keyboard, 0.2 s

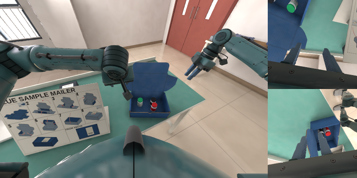R 315 327 423, -33 94 -2, -3 -3 -100, 30. L -69 295 324, -11 84 53, -97 1 -22, 58. Base. Head 0 46. Camera 563, 0 72 70, 100 0 0

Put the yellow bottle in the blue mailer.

L> a49 r23 s14 k1 q4
